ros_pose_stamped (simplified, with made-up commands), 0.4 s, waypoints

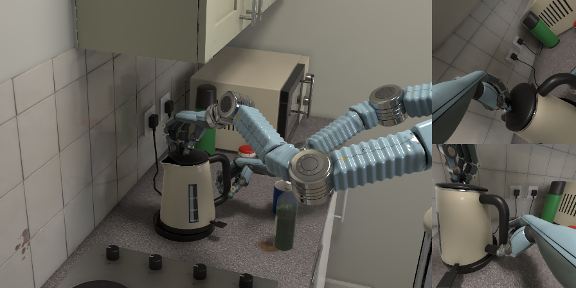R 632 214 89, 6 58 -81, 100 -8 2, 14, tips 18 73 126, 26 102 128, 6 105 128, -11 94 122, -28 97 106. L 693 342 249, 12 28 -95, -98 19 -6, 11, tips 19 -74 127, 26 -104 129, 6 -100 127, -11 -94 122, -28 -98 106. Camera -344 1413 943, 59 -69 -41, -75 -66 4
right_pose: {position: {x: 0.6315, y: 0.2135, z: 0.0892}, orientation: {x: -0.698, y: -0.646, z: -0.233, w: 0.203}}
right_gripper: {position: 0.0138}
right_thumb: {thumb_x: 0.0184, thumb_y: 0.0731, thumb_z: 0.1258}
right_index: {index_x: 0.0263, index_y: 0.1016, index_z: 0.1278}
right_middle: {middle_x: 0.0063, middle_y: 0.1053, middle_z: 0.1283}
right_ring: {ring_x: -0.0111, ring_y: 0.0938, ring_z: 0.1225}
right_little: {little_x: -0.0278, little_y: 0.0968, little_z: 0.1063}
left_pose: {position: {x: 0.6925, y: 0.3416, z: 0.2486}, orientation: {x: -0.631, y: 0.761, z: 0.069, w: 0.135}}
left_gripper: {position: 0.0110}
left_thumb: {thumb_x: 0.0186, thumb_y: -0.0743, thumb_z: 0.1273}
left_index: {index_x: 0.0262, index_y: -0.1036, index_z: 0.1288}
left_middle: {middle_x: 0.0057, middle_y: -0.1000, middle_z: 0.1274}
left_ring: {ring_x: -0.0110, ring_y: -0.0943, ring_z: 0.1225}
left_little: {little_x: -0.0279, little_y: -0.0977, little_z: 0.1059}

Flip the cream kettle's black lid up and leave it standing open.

right_pose: {position: {x: 0.6298, y: 0.2041, z: 0.0751}, orientation: {x: -0.706, y: -0.641, z: -0.221, w: 0.203}}
right_gripper: {position: 0.0003}
right_thumb: {thumb_x: 0.0172, thumb_y: 0.0871, thumb_z: 0.1200}
right_index: {index_x: 0.0232, index_y: 0.0881, index_z: 0.1246}
right_middle: {middle_x: 0.0057, middle_y: 0.0941, middle_z: 0.1256}
right_little: {little_x: -0.0277, little_y: 0.0967, little_z: 0.1062}
left_pose: {position: {x: 0.6985, y: 0.3492, z: 0.2643}, orientation: {x: -0.636, y: 0.756, z: 0.061, w: 0.142}}
left_gripper: {position: 0.0000}
left_thumb: {thumb_x: 0.0178, thumb_y: -0.0931, thumb_z: 0.1198}
left_index: {index_x: 0.0231, index_y: -0.0888, index_z: 0.1241}
left_middle: {middle_x: 0.0057, middle_y: -0.0942, middle_z: 0.1252}
left_little: {little_x: -0.0279, little_y: -0.0976, little_z: 0.1059}
